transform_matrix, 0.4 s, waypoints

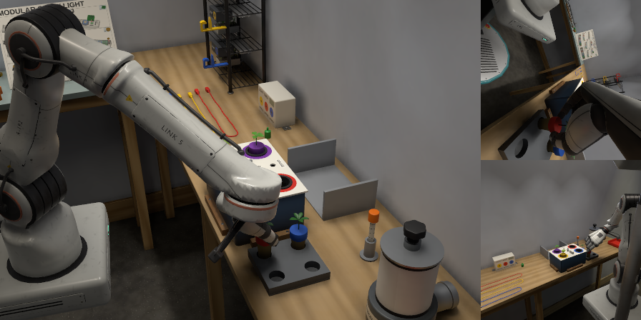R 518 -125 86, 50 21 -84, -38 93 1, 18, tips 21 37 177, 21 92 178, 9 62 100, -14 57 89, -30 56 81. Base. Camera 303 -970 800, 17 83 -52, 97 -22 -3
matrix: -0.782 -0.377 0.496 0.518 -0.313 0.926 0.211 -0.125 -0.539 0.010 -0.842 0.086; gripper: 0.018; thumb: 0.021 0.037 0.177; index: 0.021 0.092 0.178; middle: 0.009 0.062 0.100; ring: -0.014 0.057 0.089; little: -0.030 0.056 0.081
base: 0.000 0.000 0.000

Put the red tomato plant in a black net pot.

matrix: -0.807 -0.293 0.512 0.528 -0.243 0.956 0.164 -0.108 -0.538 0.008 -0.843 0.158; gripper: 0.004; thumb: 0.021 0.046 0.175; index: 0.022 0.084 0.176; middle: 0.009 0.062 0.095; ring: -0.014 0.058 0.084; little: -0.030 0.057 0.076
